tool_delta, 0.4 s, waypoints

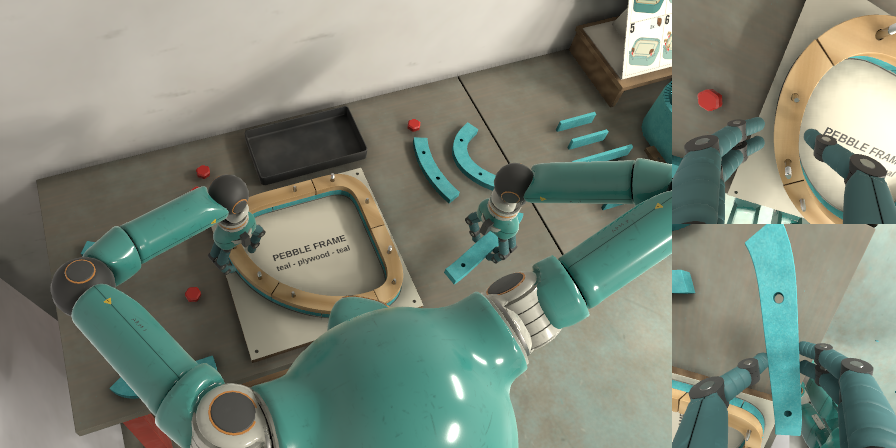R 363 1215 682, 1 100 1, 67 0 -74, 29, tips 0 -24 145, 12 22 147, -12 23 146. L -152 1242 659, 0 100 0, 76 0 65, 43, tips 0 31 145, 12 -29 146, -12 -29 146. Base. Camera 1325, 3 86 51, 100 -4 0

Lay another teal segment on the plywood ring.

R453414487500499443485t500513496i500488497m500490497 L580439476500500450505t500502500i500497500m500497500 B500500500
